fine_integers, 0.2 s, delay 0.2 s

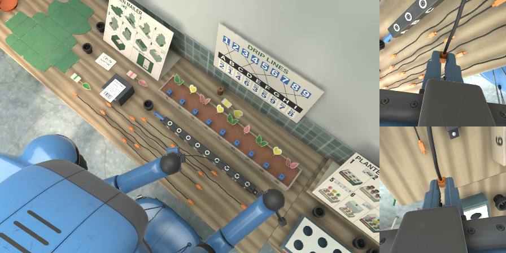R 470 -292 178, 8 1 -100, 99 -14 8, 11. L 393 113 179, 33 21 -92, -63 -68 -38, 11. Base. Camera 151 -167 1510, 27 23 -94, 64 -77 0
46998,-29250,17778,23317,20261,1044,1090,39259,11344,17922,-25961,10504,-3254,1078,0,0,0

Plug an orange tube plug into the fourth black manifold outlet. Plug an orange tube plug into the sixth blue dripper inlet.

54219,-22079,20041,25180,20888,5195,0,43675,11865,19202,-27130,5847,-7510,0,-3,0,1
